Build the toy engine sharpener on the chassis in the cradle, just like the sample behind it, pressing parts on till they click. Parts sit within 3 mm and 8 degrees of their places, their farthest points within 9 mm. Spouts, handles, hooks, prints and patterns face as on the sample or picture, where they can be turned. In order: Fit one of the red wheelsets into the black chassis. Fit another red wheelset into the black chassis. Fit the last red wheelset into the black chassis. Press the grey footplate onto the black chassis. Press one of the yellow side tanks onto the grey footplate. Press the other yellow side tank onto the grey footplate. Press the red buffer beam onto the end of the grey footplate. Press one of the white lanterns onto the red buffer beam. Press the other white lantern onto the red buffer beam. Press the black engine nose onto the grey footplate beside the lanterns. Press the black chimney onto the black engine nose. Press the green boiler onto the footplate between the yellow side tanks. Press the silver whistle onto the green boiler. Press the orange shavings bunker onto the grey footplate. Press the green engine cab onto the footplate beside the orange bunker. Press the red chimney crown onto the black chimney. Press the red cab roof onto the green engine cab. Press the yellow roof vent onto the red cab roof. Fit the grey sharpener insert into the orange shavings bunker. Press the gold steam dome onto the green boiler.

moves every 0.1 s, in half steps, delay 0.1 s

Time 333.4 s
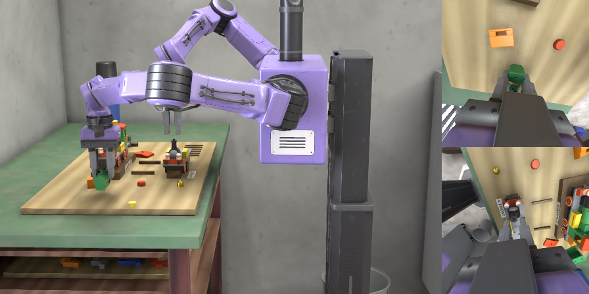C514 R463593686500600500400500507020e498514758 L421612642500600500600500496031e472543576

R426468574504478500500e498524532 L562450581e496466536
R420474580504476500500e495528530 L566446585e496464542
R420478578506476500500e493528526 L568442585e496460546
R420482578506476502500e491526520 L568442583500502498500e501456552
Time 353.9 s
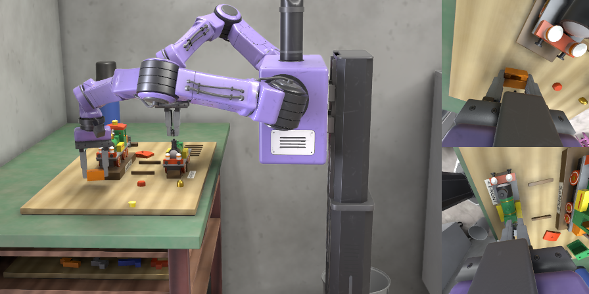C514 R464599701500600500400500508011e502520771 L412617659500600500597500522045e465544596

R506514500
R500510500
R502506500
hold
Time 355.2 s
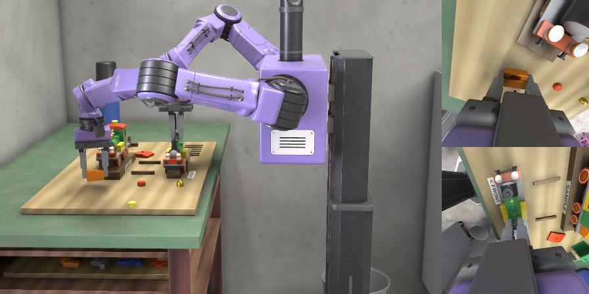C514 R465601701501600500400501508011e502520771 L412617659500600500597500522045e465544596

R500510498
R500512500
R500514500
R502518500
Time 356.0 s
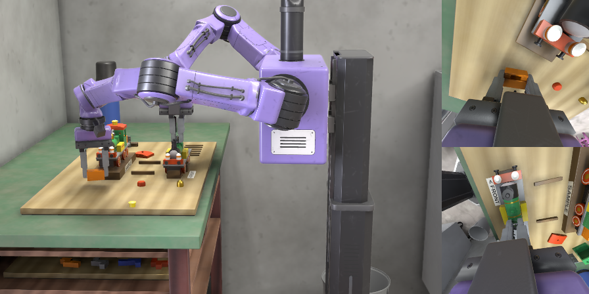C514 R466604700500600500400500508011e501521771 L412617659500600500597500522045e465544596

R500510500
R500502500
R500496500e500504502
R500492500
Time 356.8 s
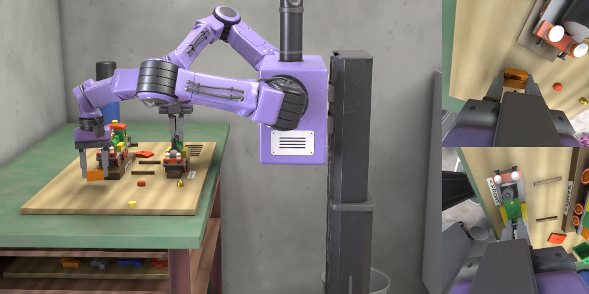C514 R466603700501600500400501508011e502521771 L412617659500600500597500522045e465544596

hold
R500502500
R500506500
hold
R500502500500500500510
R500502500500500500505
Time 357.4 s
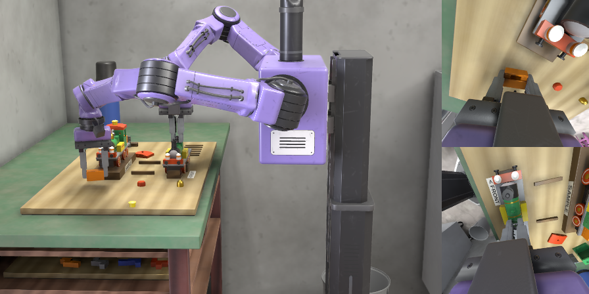C514 R465604700501600500400501508011e501521771 L412617659500600500597500522045e465544596

hold
hold
R500498500
R500486500
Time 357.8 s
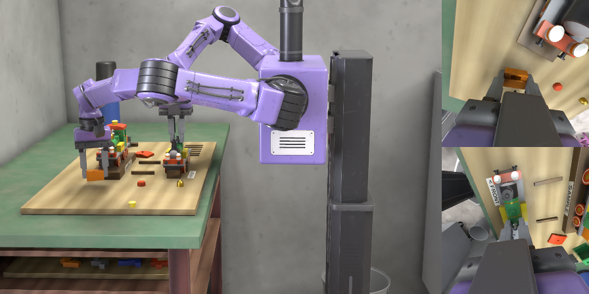C514 R465604700501600500400501508016e501521771 L412617659500600500597500522045e465544596

R500474500 L500496500
R500462500 L500480500
R500460502 L502458502
R492464508500504500500 L508436510500502500500
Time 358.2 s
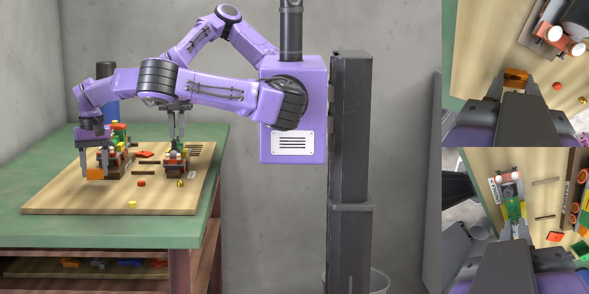C514 R465600700501600500400501508016e503520771 L412616659500600500597500522045e465544596

R481472523500512500500 L519422519500504500500
R458480546500524500500e513506517 L538416540500506500500
R437488569500536500540e511512523 L555416559500510498500
R422496586500542500540e509518524 L570424575500510498500e511458529
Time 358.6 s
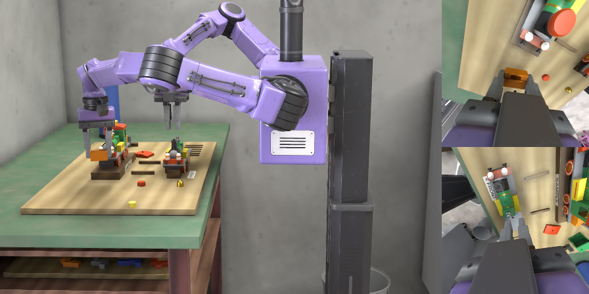C514 R461595705500600500401501517016e505519773 L416602663499600500598501520045e467537597

R418502592500544500540e505516520 L574436578500512498500e512464535
R416508592500546500514e499516514 L574452578500512500500e510470538
R416510590502546500500e494516508 L572462577500512500500e510472544
R416514590502546502500e488518505 L574474576500512500500e508476546
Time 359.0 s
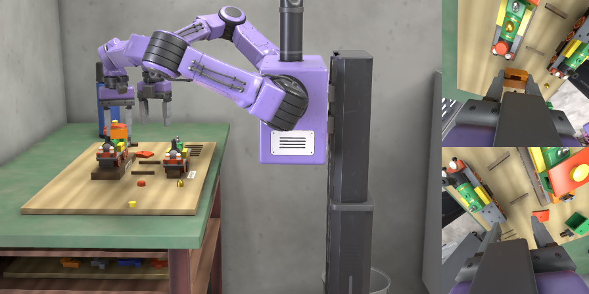C514 R446595721501600499410501543066e506522777 L429591677500600500599500513045e469530603

R416518590502546502500e484520501 L574484576500512500500e508482550
R416520592500546502500e478522497 L574494578500512498500
R416522590500546500500e472524491 L574502578500512498500
R414522590500546502500e467526488 L572510577500510500500
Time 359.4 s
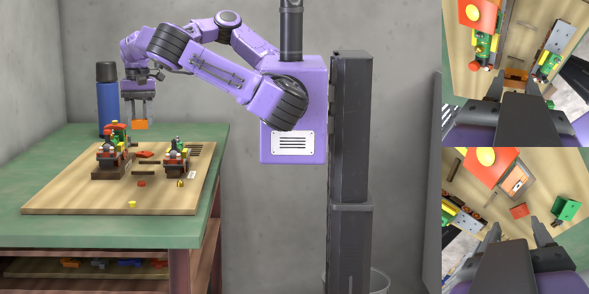C514 R432598737501600499425501566066e504525777 L441588691500600500600500506045e470527611

R414524590502546502500e461528482 L572518577502512500500
R416522590502546502500e457534478 L574526576502512500500
R422522584502544502500 L574532576502512500500
R437522567500534502500 L572540577500512500500
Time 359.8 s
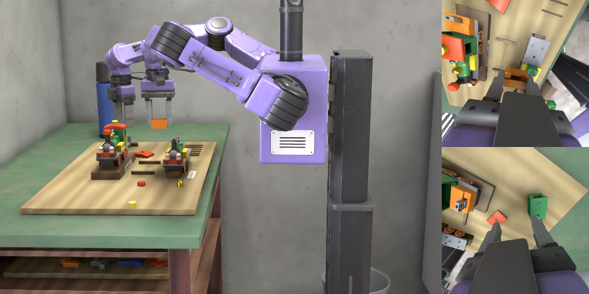C514 R417602753501600499447501585066e497530774 L454592704500600500600500499045e472526622

R456520546500524502500 L570544573500510500500
R477516523 L555554557500508500500
R490512508 L540558540502506500500e500532538
L519560519
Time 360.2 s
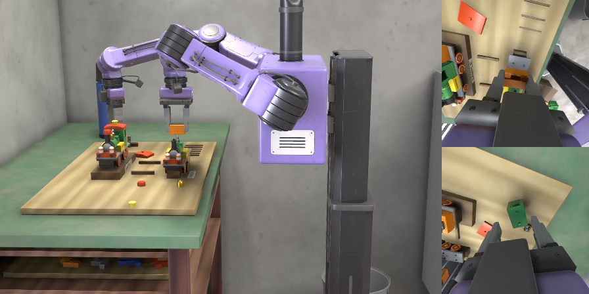C514 R410605761501600499459501591066e492535771 L465600717500600499600500493045e474529634

R498504496502504500500 L506554506
R498502498500526500500 L500540500
R500500498500554500500 L500526500
R500500500500582500500
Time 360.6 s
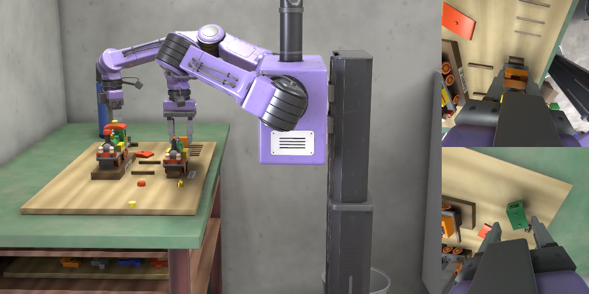C514 R409606761500600499466501594066e491536770 L467609718500600500600500492045e473534637

R502500498500598500500
R500500500500608500500e499482486
R500498498500610500500
R500500500500610500500
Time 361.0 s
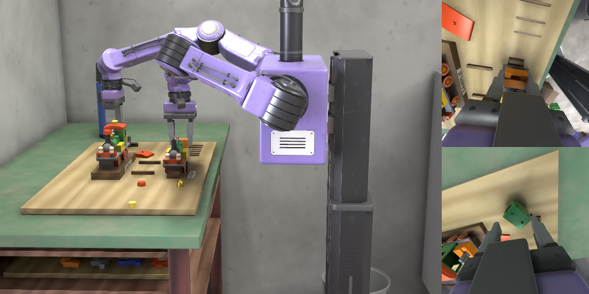C514 R409606761500600499525501597066e491533767 L467610718500600500600500492045e473534637

R500500500500608500500
R500500500500598500500e497486482
R500498500500584500500
R500498500500554500500
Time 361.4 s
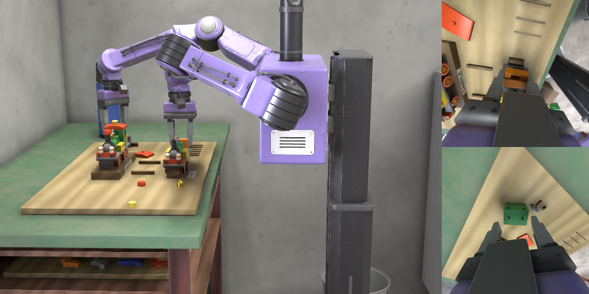C514 R409606761500600499578501563066e490529764 L467610718500600500600500492045e473534637

hold
hold
hold
R500510500500508500500 L500502498
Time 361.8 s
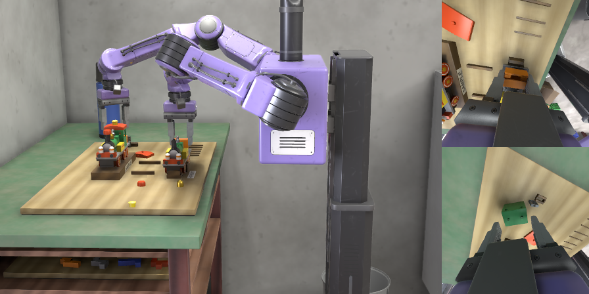C514 R409606761500600499587501549066e490528763 L467610718500600500600500492045e473534637

R500520500500514500500 L500504498500498500500
R500534500 L500510498
R500542500500506500500 L500512500
R500540500 L500518500
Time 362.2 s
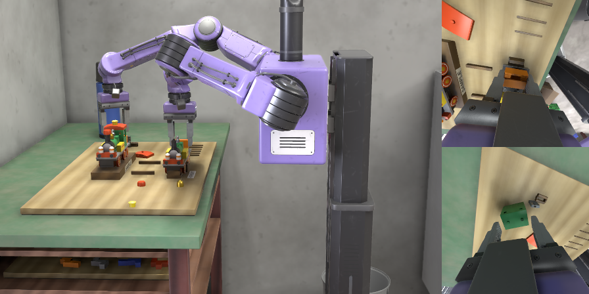C514 R409610761500600499590500543066e490529762 L467611718500600500600500492045e473534637

R500534500 L500520500
R500522500 L500522500
R500514500 L500526500
L500528500
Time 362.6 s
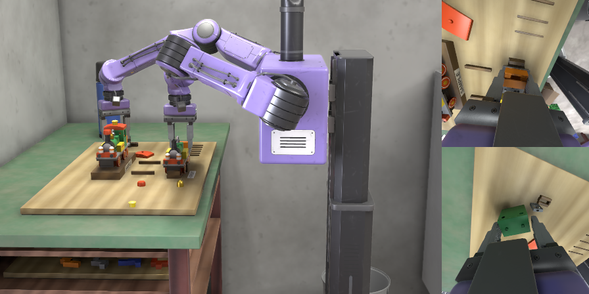C514 R409615761500600500590501543066e488532762 L467612718499600500600501493045e473535638

R496506502500500500460 L500526500
R496504502500500500460 L500514500e496512498
R496504502500500500460 L500502500
R496504502500500500490 L500496500
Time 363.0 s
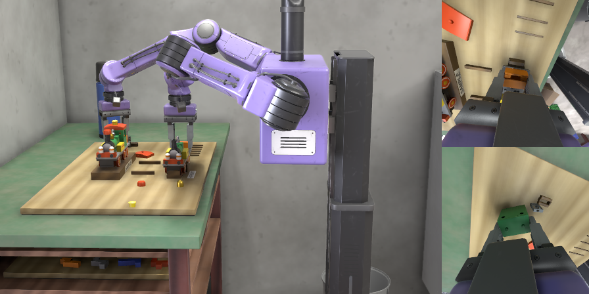C514 R409616761499600500590501543056e488532762 L467612718499600501600501493045e473535637

R498502500500500500490 L500492500
R498496500500500500490
R500486500
R500474500
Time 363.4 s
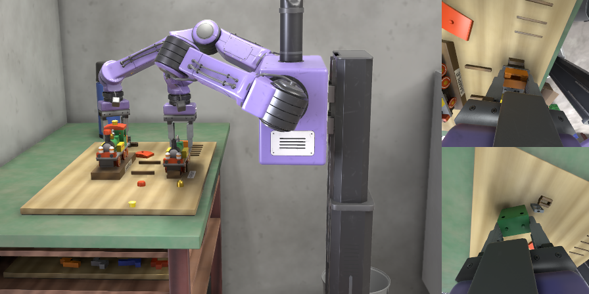C514 R409616761500600500590500543056e488532762 L467612718500600501600500492045e472535637

R500466500
R502472500
hold
hold
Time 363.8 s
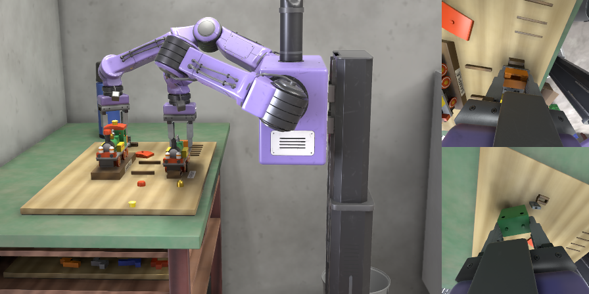C514 R409611761499600500590501543056e489530762 L467612718500600501600500492045e472535637

hold
R500500500500472500500e501508512 L500502498
R500500498500442500500 L502506498
R500500500500410500500
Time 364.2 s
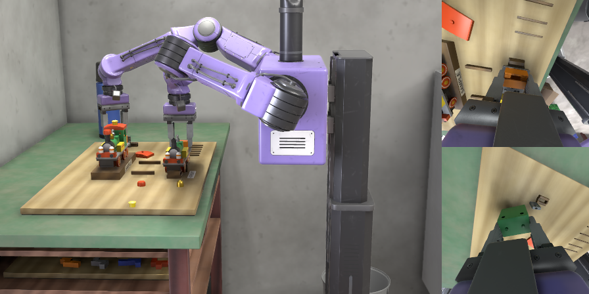C514 R409611761500600500586500550056e489530762 L467612718500600501600500493045e472535637

R500500500500394500500 L500504500498500500510
R500498500500386500500e505520524 L500502500498500500504
R500498500500382500500 L500498500
R500500500500382500500 L502482498
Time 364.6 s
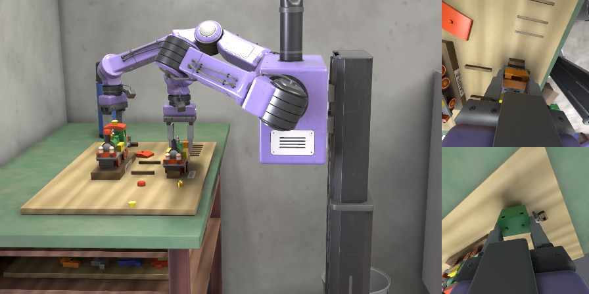C514 R409611761500600499540501592056e490533766 L467613718500600500600500492049e472535637

R500500500500384500500 L502464500
R502500500500394500500e503520518 L500446498
R504498498500408500500 L500434498
R512494491500436500500 L495428488e505474480
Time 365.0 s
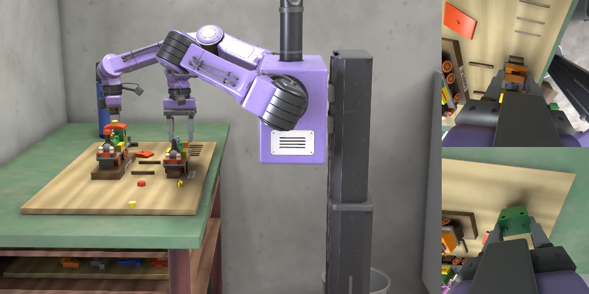C514 R409611761500600500472501596056e490536769 L467606718500600500600500492049e473533637

R521486479500460500500 L491428474
R544478460500470500500 L479436447
R563472441500468500500 L468444423500500500484
R580468426500462500500e550462534 L461456406e488476409
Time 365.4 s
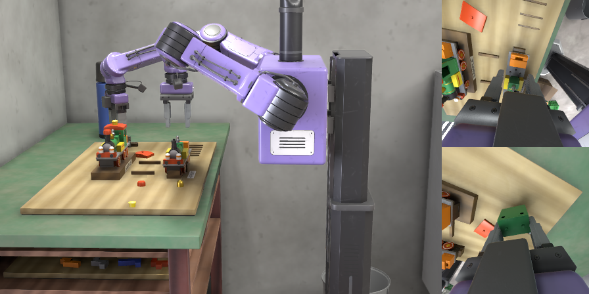C514 R414609757500600500447500585056e493535772 L464594713500600500600500492049e474527631

R584466422500458500500 L459468400e487486405
R586464422500458498500 L459482398e489494404
R586464424500458498500 L457492400e493500406
R586466424500458498500 L459506400e494508408
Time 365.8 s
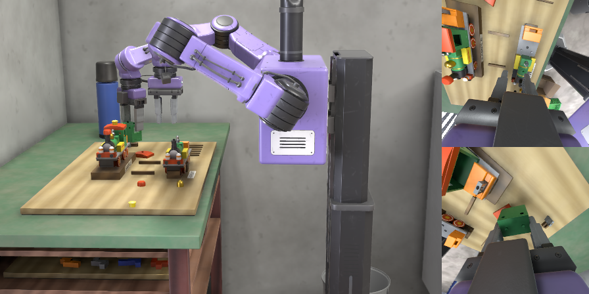C514 R428603744500600500428500569056e502529778 L457588695499600501600501492033e472524615

R586466422500458498500 L459518398
R586470422500458498500 L459534398
R586472422500458498500 L457546400
R586478422500456498500e518486501 L457562402e498542418
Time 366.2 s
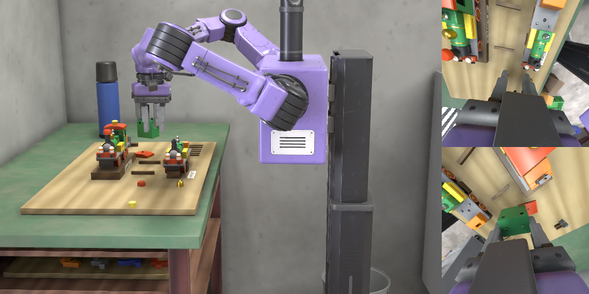C514 R443597730500600500412500548056e508524780 L450592678500600500600500492033e471526599

R586484424500458498500 L461574406e498552422
R584490424500458498500 L470586425e495556440
R580494426500460498500 L479590449
R565498441498468498500 L491584474
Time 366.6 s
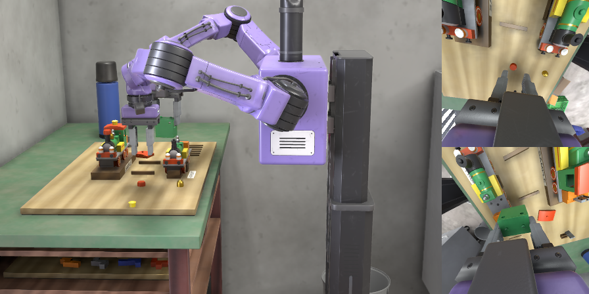C514 R458594717500600501403500524056e511521780 L444605662500600500600500493033e471534585

R546502462498478498500 L496574490500500500500
R523502481 L498552498
R510504492 L500532500
L500514500
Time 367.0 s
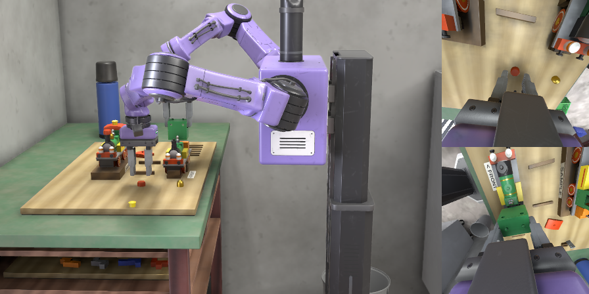C514 R466594710500600500401500511056e511520778 L443617660500600500600500492033e470540583

R500502498500500500500
R500500500
hold
hold
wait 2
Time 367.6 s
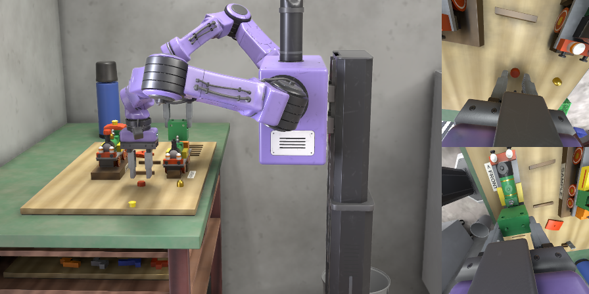C514 R466595710500600500401501511056e511520778 L443619660500600500600500492033e469541583

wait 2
R502504500 L500510500
R502512502 L500520500e494516500
R502524502 L500528500
R502532502 L498526500
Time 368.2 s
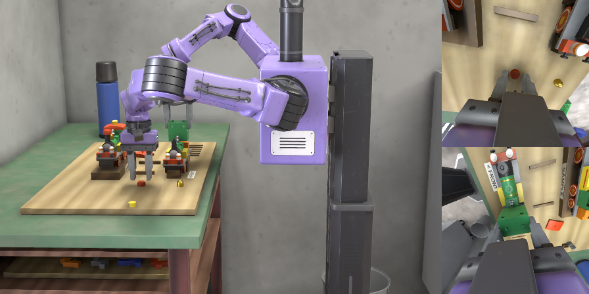C514 R466595710500600500401500511056e510520778 L443621660500600500600500492033e469542584

R502542500 L498522500
R500550498 L498516500
R500552496
R500550494 L496504496500500500467
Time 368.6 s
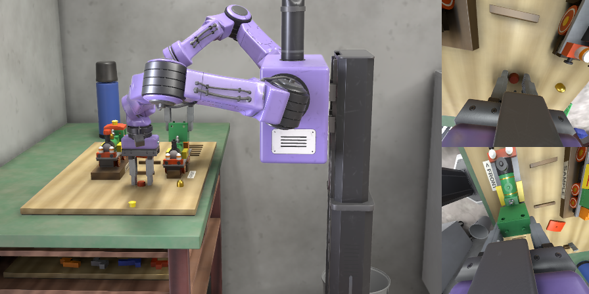C514 R467598711499600498401500511056e510521779 L444624661500600500600500492033e468544584

R498554492
R498558490e473516489
R492502496500500498500 L492504496 B500500500
hold
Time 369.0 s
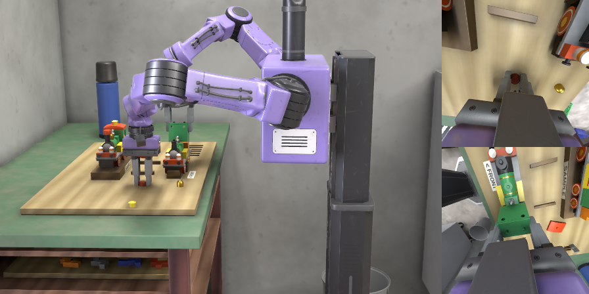C514 R467598711499600496401499511056e510522780 L444624661499600500600501492022e468544584

hold
L498504498
hold
R500504500502500502500
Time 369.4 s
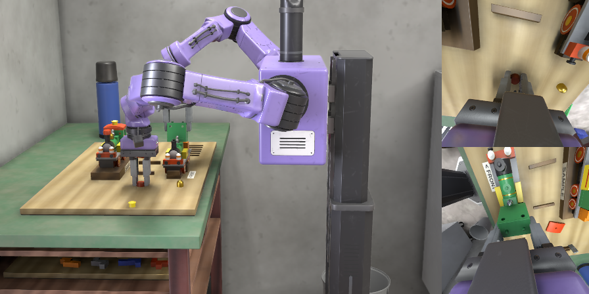C514 R466598711500600497401500511056e511522780 L443624660499600500600501492022e468544584

R500498500504500500500 L500504502
R500494502508500500500
R502488502514500499500
R502486502522498499500 L500504498
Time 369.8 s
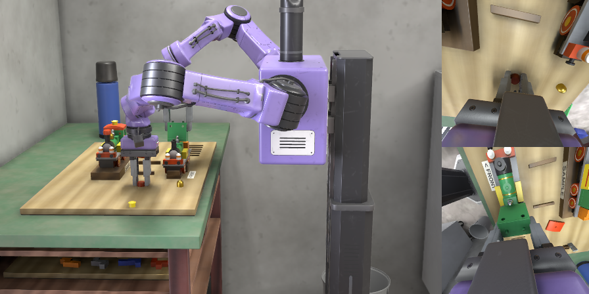C514 R466597711500600499401500511056e510521779 L443624660500600500600500492022e468544584

R502488500526498499500 L500504498
R502492502528496499500
R502494502522498499500
R502496502516498499500
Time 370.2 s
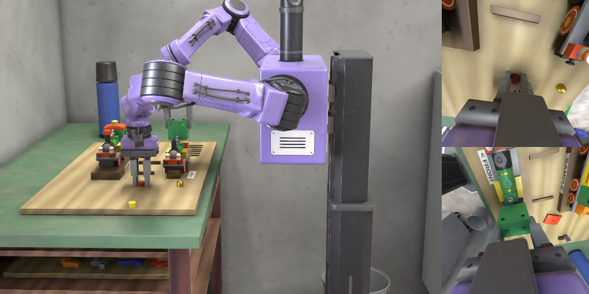C514 R466595711500599515400499509056e509515772 L443624660500600500600500492022e468544584

hold
R500500500504500500500
hold
hold
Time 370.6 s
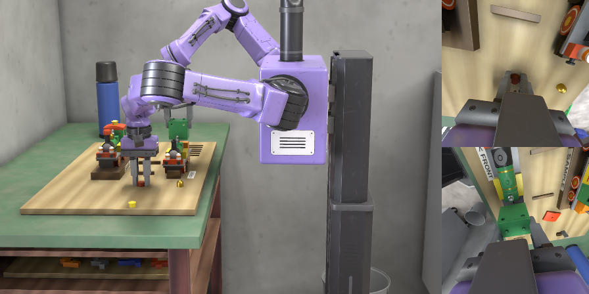C514 R467595711500598520400498509056e508513768 L443624660500600500600500492022e468544584

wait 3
R500506498498500498500
R498510498498498496500
R498516498
R498520498
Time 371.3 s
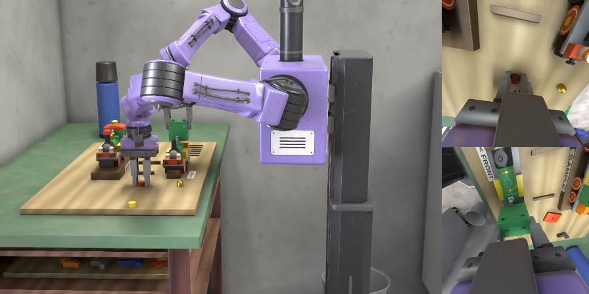C514 R466596711502598519400500508056e507513768 L443624660500600500600500492022e468544584

R500524498498500500500
R500528498
R500528498
R500526498
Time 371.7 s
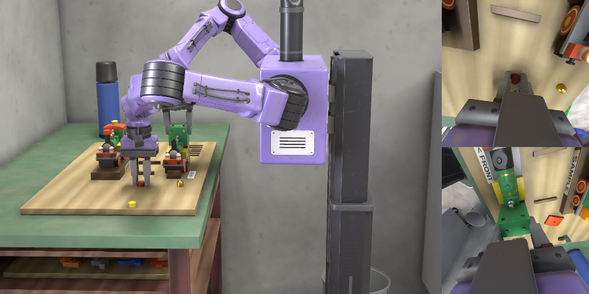C514 R466600711502598518400500508056e505515768 L443624660500600500600500492022e468544584

R500520498
R500516498e488508501
Re492506502
hold
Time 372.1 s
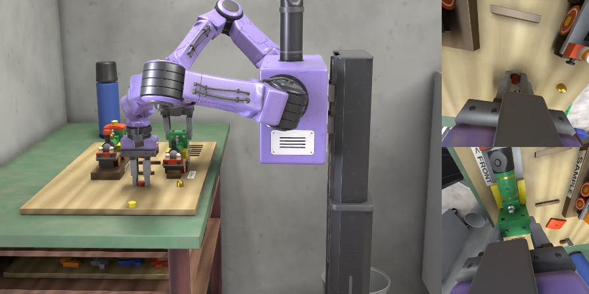C514 R466604710502598518400500508056e503516767 L443624660500600500600500492022e468544584

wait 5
R500502500
R498504500
R500508500
R498512500
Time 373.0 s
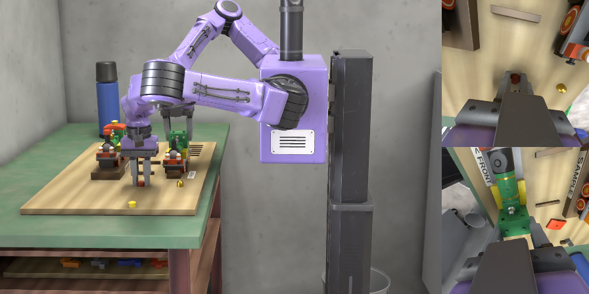C514 R466604710502598518400500508056e503516767 L443624660500600500600500492022e468544584

R500516500
R500520500
R500522500
R500526500
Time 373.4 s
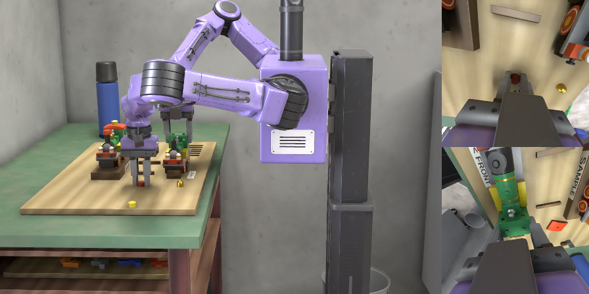C514 R466606710501598519400500508056e502517767 L443624660499600500600501492022e468544584

R498526500
R498524500
R498514502
R500502502
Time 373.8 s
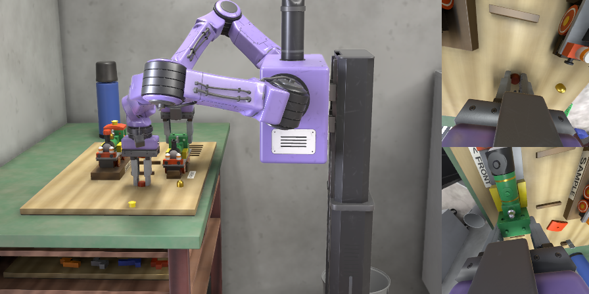C514 R466606710501598519400500508056e501517767 L443624660499600500600501492022e468544584

R500496502
R500492500
hold
hold
